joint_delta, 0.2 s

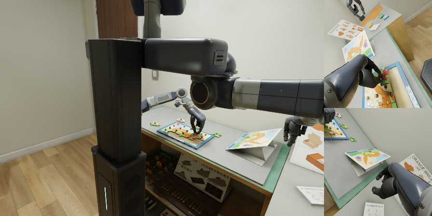R joints 101 98 -99 103 118 -45 -35, 403 -410 190, 3 2 -100, 91 42 4, 12, tips 15 28 125, 15 66 126, 6 44 74, -10 40 66, -21 39 60. L joints 36 39 -72 101 60 -76 -32, 403 -1 82, 1 -4 -100, -16 99 -4, 0, tips 15 -37 124, 16 -58 125, 7 -45 63, -10 -42 57, -22 -42 51. Torso joints 635. Base. Camera -398 -443 518, 71 63 -32, 68 -74 4

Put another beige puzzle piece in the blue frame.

R500500500500500500500499t500499500i500500500m500499499r500500499l500500499 L601421453594356494637500t502483494i503516494m500500500r500498499l500500500 B500500500
